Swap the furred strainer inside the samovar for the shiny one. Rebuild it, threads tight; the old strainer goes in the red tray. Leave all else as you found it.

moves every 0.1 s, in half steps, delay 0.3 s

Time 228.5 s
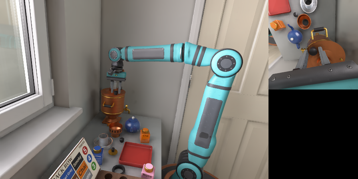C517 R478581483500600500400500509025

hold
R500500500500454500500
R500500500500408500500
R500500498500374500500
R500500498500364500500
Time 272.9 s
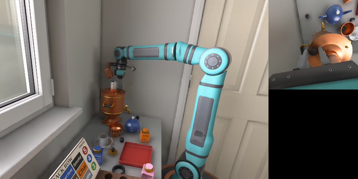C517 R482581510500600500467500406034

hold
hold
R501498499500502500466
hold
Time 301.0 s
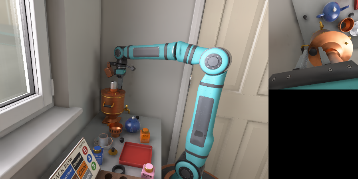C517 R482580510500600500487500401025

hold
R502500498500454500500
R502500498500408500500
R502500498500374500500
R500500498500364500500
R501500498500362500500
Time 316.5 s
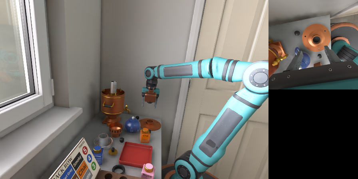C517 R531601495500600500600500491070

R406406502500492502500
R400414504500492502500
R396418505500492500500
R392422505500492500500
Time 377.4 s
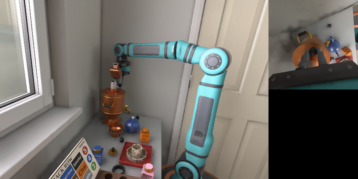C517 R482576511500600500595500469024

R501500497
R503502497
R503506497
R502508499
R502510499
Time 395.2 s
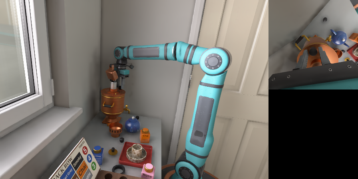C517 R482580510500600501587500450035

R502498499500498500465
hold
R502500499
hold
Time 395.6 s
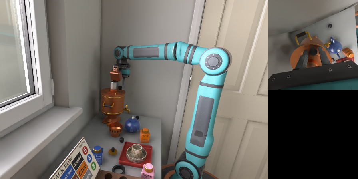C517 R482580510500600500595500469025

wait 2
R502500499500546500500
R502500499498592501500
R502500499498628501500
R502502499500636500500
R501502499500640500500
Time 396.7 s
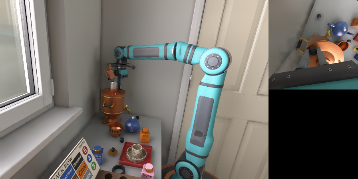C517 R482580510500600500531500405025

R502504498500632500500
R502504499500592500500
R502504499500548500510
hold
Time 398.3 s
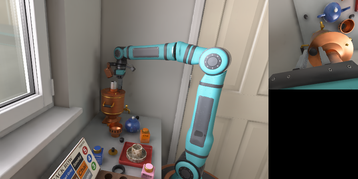C517 R482581510500600500512500401035

R501498498500370500500
R502498499500408500500
hold
hold
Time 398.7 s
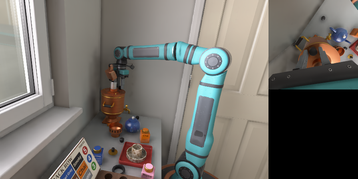C517 R482581510500600500581500442035

R502498499500498500465
hold
hold
hold
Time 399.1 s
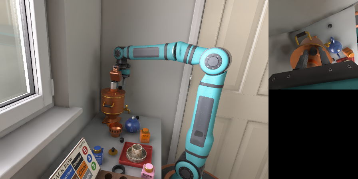C517 R482581510500600500595500469033

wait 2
R502500499500546500500
R502500499500592500500
R502500499500626500500
R502500499500636500500
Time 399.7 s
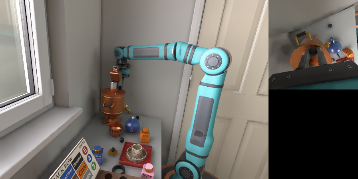C517 R482581510500600500593500463025

R501500499500638500500
R501500498500640500500
R503502499500640500500
R502502498500638500500
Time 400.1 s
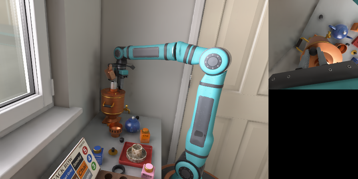C517 R482581510500600500530500405025

R502502498500638500500
R502502498500630500500
R501502497500592500500
R502502499500548500510
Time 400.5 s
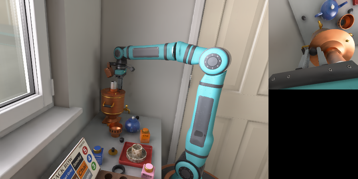C517 R482581511500600500450500414025

hold
hold
hold
R501498499501492501500
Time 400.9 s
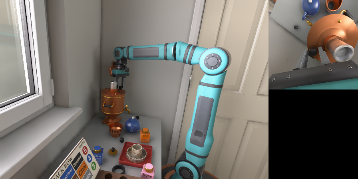C517 R482581511500600500426500433035

R501496499500454500500
R501496499500410500500
R501496499500378500500
R502496499500366500500
R502496499500362500500
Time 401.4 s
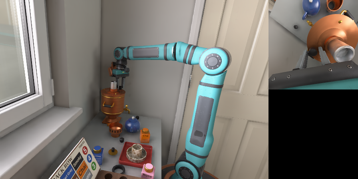C517 R482581510500600500437500423035

R502496500500362500500
R502496498500362500500
R502496498498362500500
R501496498498362499500
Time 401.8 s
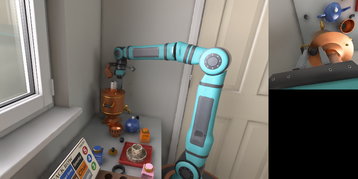C517 R482581510500600500522500402035

R501496498500370500500
R501496499500408500500
R502498499500452500500
R502498499
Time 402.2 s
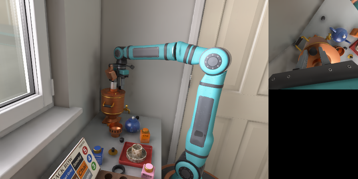C517 R482581510500600500581500442035

R502498499500498500465
R502498499
hold
hold
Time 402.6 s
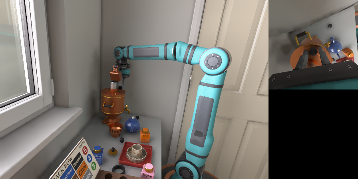C517 R482581510500600500595500469029

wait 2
R502500499500546500500
R502500499500592500500
R502500499500626500500
R502500499500636500500
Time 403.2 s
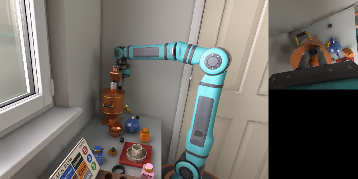C517 R482581510500600500595500468025

R501502499500640500500
R501502498500640500500
R501502498500640500500
R502502498500638500500
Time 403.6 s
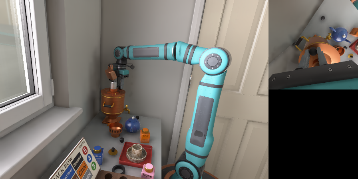C517 R482581510500600500550500413025

R502502498500638500500
R502502498500632500500
R502502499500592500500
R502502499500548500510
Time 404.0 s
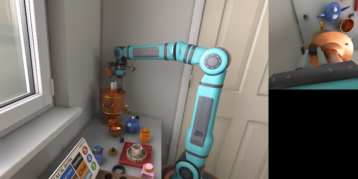C517 R482581510500600500469500405025

R501502499500516500509
hold
hold
R501498499500492500500
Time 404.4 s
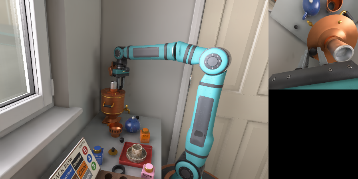C517 R482581511500600500426500432034

R501498499500454500500
R501498499501410501500
R501496499501376501500
R502496499500364500500
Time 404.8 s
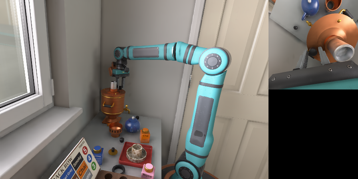C517 R482581510500600500428500431034

R502496499500362500500
R502498500500362500500
R502496498500362500500
R502496498500362500500
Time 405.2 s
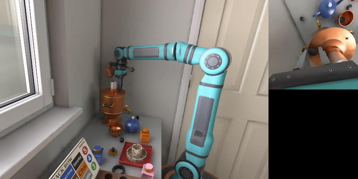C517 R482581510500600500491500400034

R501496498500362500500
R501498498500370500500
R502498499500408500500
hold
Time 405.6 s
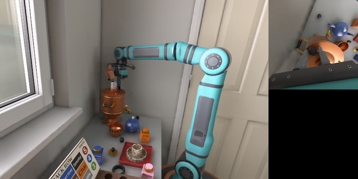C517 R482581510500600500568500427034

hold
R502498499500498500466
hold
hold
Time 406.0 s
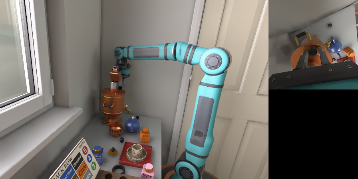C517 R482581510500600500595500469034

hold
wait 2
R502500499500546500500
R502500499500592500500
R502500499500628500500
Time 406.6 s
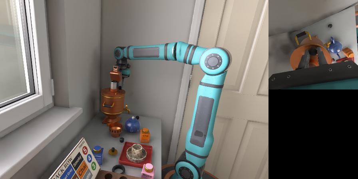C517 R482581510500600500595500469025

R502500499500636500500
R501500499500638500500
R501500498500638500500
R503502499500640500500
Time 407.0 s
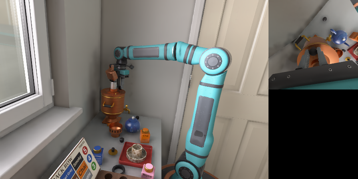C517 R482581510500600500558500419025

R502502498500640500500
R502502498500638500500
R502502498500630500500
R501502497500592500500
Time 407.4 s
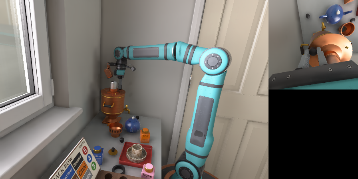C517 R482581510500600500478500402025

R502502499500548500510
R501502499500516500509
hold
hold
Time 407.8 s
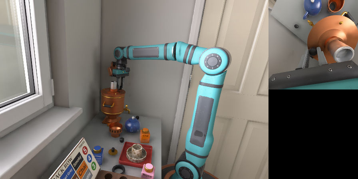C517 R482581511500600500427500432034

R501498499500492500500
R501496499500454500500
R501496499500410500500
R501496499500376500500
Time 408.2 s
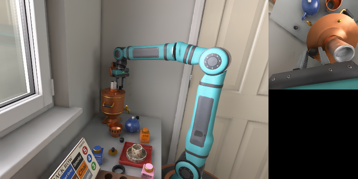C517 R482582510500600500427500432034

R502496499500364500500
R502496499498362501500
R502496500498362500500
R502498498500362500500
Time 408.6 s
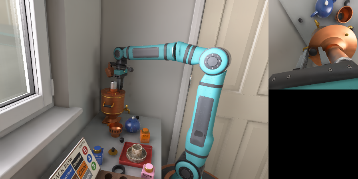C517 R482581510500600500481500402034

R502498498500362500500
R501496498500362500500
R501496498500370500500
R502496499500408500500
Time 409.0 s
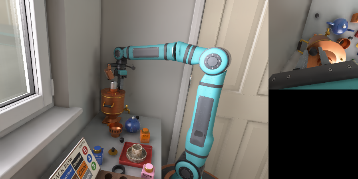C517 R482581510500600500568500427034

hold
hold
R502498499500498500466
hold
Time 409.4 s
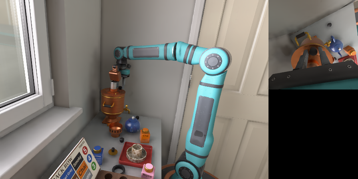C517 R482581510500600500595500468034

R502500499
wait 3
R502500499500546500500
R502500499500592500500
R502500499500628500500
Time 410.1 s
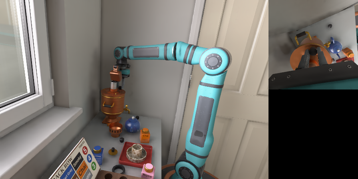C517 R482581510500600500595500469025

R502502499500638500500
R501502499500640500500
R501502498500640500500
R503502499500640500500
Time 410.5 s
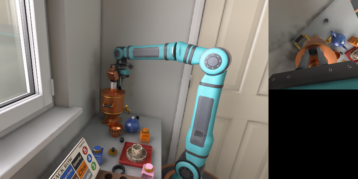C517 R482581510500600500567500425025

R502502498500640500500
R502502498500640500500
R502504498500632500500
R502504499500592500500
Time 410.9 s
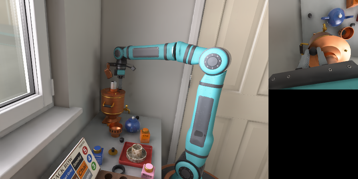C517 R482581510500600500489500401025

R502504499500548500510
R501504499500516500509
hold
hold
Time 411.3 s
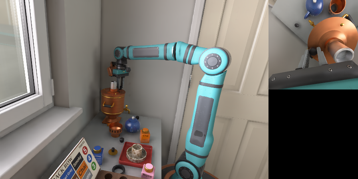C517 R482581511500600500429500430025

R501496499501492501500
R501496499501454501500
R501496499500410500500
R501496499500378500500
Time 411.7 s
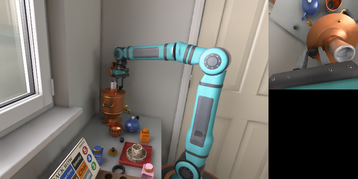C517 R482582510500600500426500433034

R502496499500366500500
R502496499500362500500
R502496498500362500500
R502498498500362500500
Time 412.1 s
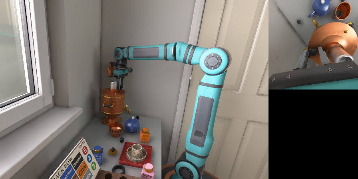C517 R482581510500600500480500402034

R502498498500362500500
R503496499500362500500
R502496501500370500500
R502496499500408500500
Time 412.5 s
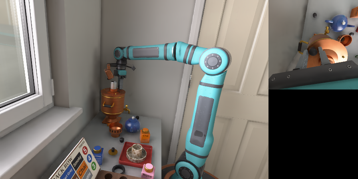C517 R482581510500600500551500414034

R502498499
hold
R502498499500498500466
hold
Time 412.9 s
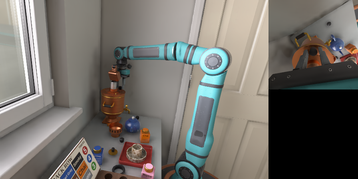C517 R482581510500600500594500466034

R502500499
hold
hold
hold
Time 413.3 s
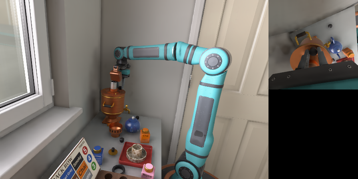C517 R482581510500600500595500469025

R502500499500546500500
R502500499500592500500
R502500499500628500500
R502500499500636500500
R501502499500638500500
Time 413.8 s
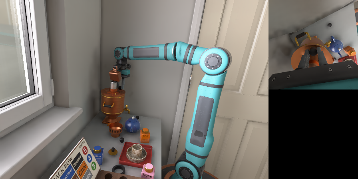C517 R482581510500600500580500440025

R501502498500640500500
R501502498500640500500
R500502498500640500500
R502502498500640500500
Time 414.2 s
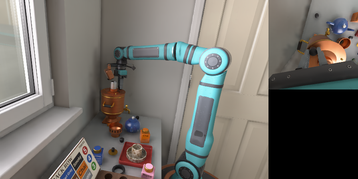C517 R482581510500600500521500402025

R502502498500632500500
R502502499500592500500
R502502499500548500510
R501502499500516500509
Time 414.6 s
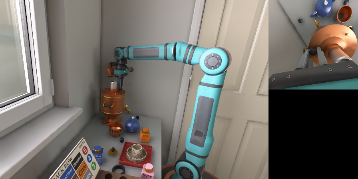C517 R482581510500600500442500419025

hold
hold
R501498499500492500500
R501498499500454500500
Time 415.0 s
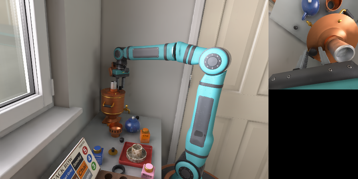C517 R482582510500600500426500433034

R501496499500410500500
R501496499500378500500
R502496499501366502500
R502496499500362500500
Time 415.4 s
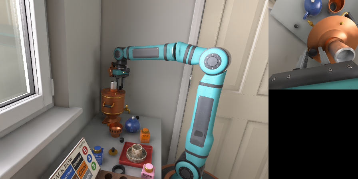C517 R482582510500600500444500417034

R502496500500362500500
R502496500500362500500
R502496498498362500500
R501496498498362499500
